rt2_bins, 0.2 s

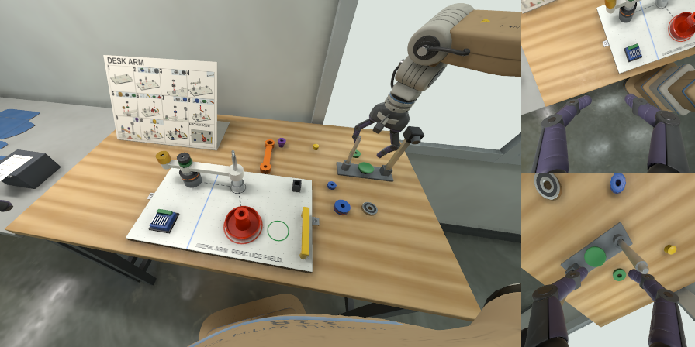R 473 -449 925, 10 -2 -100, 85 52 7, 61, tips 0 -39 146, 0 39 146. L 357 357 1077, 23 -19 -95, -64 -77 0, 50, tips 0 34 146, 0 -33 147. Base. Head -13 49. Camera 101 -17 1322, 64 -15 -75, -22 -98 0

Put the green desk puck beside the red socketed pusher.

0 120 120 117 132 140 91 130 128 128 128 128 128 128 128 128 128 128 128 128 154 128 128 128 128 128 128 128 128 128 128 128
